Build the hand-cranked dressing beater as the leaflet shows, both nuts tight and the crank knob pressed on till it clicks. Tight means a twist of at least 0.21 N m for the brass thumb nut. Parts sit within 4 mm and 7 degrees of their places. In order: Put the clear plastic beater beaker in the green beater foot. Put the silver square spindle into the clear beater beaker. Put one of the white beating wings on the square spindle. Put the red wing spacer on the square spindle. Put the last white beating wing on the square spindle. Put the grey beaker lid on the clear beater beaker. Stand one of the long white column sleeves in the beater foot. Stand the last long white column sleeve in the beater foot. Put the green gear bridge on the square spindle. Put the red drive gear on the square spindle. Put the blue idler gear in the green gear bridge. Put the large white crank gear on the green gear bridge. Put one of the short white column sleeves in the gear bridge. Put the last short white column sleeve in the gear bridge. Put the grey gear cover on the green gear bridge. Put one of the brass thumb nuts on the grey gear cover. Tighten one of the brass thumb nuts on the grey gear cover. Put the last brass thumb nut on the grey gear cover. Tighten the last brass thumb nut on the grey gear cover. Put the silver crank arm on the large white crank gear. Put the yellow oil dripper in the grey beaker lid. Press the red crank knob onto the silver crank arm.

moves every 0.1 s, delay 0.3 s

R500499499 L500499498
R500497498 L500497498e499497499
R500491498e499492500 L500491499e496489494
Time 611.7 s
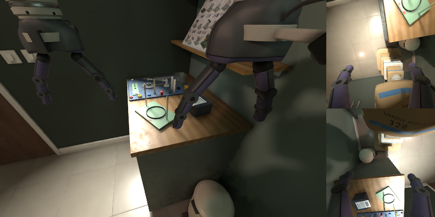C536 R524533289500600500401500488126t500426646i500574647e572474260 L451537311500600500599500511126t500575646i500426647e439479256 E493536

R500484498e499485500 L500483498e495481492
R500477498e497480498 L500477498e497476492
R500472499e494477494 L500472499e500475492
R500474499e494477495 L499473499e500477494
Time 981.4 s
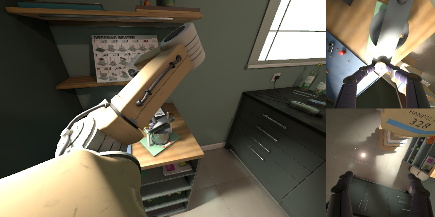C531 R577536213500600500451500587126t500426646i500574647e559476160 L480600372500600500574500433024t500521645i500480646e513509334 E561531

hold
Lt500501500
hold
L499498499500498500500i500500499
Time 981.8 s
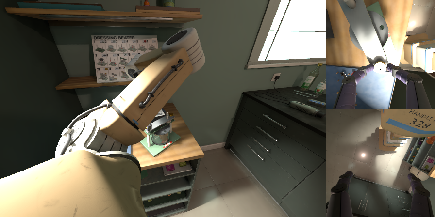C531 R577536213500600500451500587126t500426646i500574647e559476160 L480600372500600500534500406030t500523646i500477647e513510334 E561531

L499499499500496501500
L499499499500483501500
L500498499500463500500
L500498498500451500500i500499500
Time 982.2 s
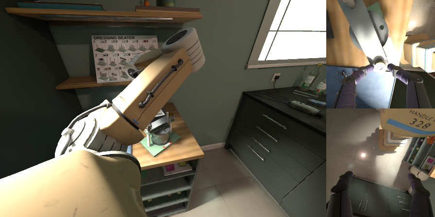C531 R577536213500600500451500587126t500426646i500574647e559476160 L480600372500600500537500407031t500524646i500477646e513510334 E561531

L499499498500446500500t500501500
L499499499501446500500e495492498
L500498499501446500500i500499501
L500498498500445500500
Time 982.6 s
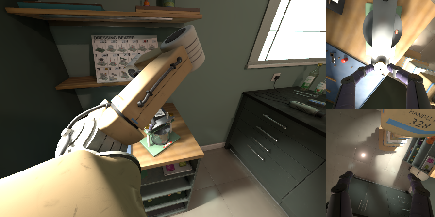C531 R577536213500600500451500587126t500426646i500574647e559476160 L480600372500600499586500449031t500524646i500476646e512508334 E561531

L499498498500445500500
L499498499500446500500e494492498
L500498498500446500500
L500498498500447500500
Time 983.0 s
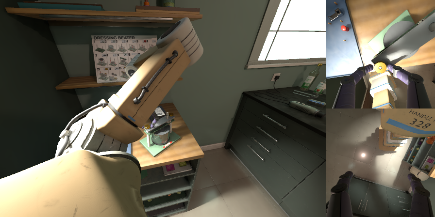C531 R577536213500600500451500587126t500426646i500574647e559476160 L480600372500600500596500528033t500525646i500475647e510505333 E561531

L500498498500447500500
L500498499500446500500e494493498
L499499499500446501500
L499498499500446501500t500496501i500506500
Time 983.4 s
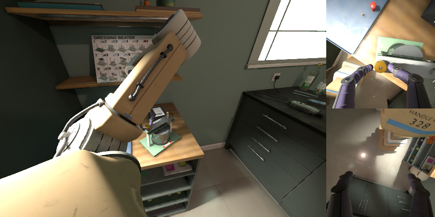C531 R577536213500600500451500587126t500426646i500574647e559476160 L480600372501600500545500590033t500525646i500475647e507502333 E561531

L500498498500446500500
L500498498501460500500t500496500e494493499
L499498499500484500500t500497498i500505498
L500498499500511500500t500493497i500511496
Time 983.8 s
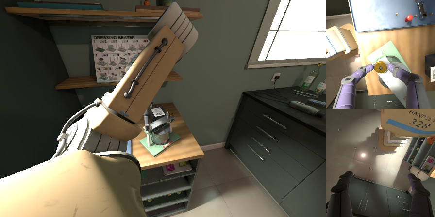C531 R577536213500600500451500587126t500426646i500574647e559476160 L480600372500600500465500594028t500523647i500478647e505499332 E561531

L500499499500536500500t500492497i500512495
L500498499500550500500t500490497i500514495
L500498499500555500500i500515495
L500498499501554500500t500489497i500516495
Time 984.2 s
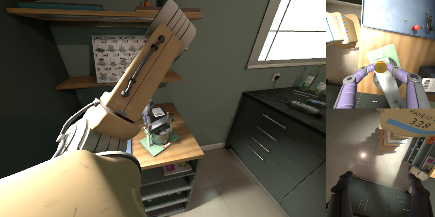C531 R577536213500600500451500587126t500426646i500574647e559476160 L480601372500600500474500597025t500522646i500480646e505499332 E561531

L499498498501554499500e505505500
L499498498500555500500t500490497i500517494
L500498498500554500500
L500498499500555500500t500491497i500515495
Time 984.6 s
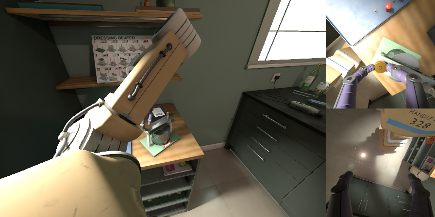C531 R577536213500600500451500587126t500426646i500574647e559476160 L480600372500600500553500585024t500521646i500480647e508502333 E561531

L500498499500554500500e503505502
L500498498500555500500t500492497i500513495
L500498498500553500500
L500498499500554500500i500513496
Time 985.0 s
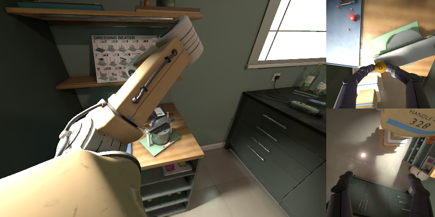C531 R577536213500600500451500587126t500426646i500574647e559476160 L480600372500600500598500518024t500521646i500480647e510505333 E561531

L500498499500554499500i500514495
L500498498500553499500t500496499i500507498e502505502
L499498498500553500500t500500501i500501500
L500498499500541500500t500502500i500498500
